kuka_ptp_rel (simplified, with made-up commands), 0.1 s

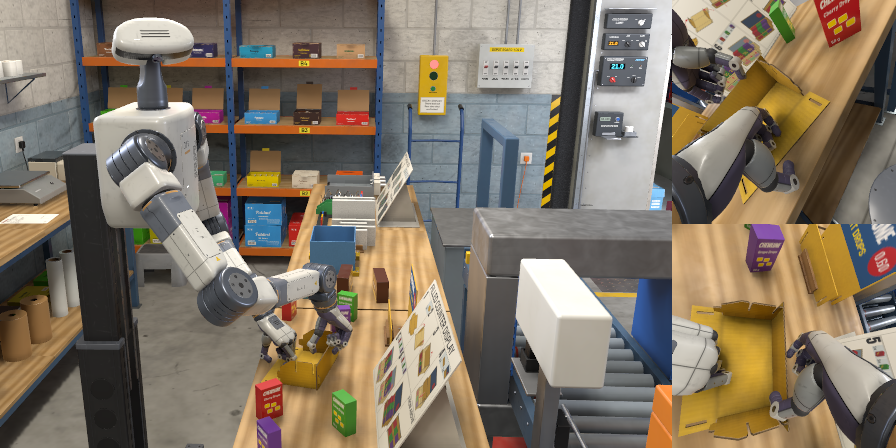R joints 38 24 -71 87 38 -66 19, 459 -52 67, -26 -23 -94, 71 62 -34, 39, tips 15 9 115, 15 84 116, 6 44 74, -10 40 66, -21 39 60. L joints 4 23 -63 96 -9 -46 39, 335 0 -4, 1 -1 -100, -83 56 -1, 26, tips 17 -18 106, 17 -74 105, 6 -44 75, -10 -40 66, -22 -39 59. Torso joints 913. Base. Camera 500 -1611 890, -1 96 -29, 100 1 1

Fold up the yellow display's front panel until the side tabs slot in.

R: PTP_REL {A1 -0.11, A2 0.50, A3 0.06, A4 2.01, A5 -0.32, A6 -1.19, A7 0.98}
R: GRIP(39.1)
L: GRIP(27.6)
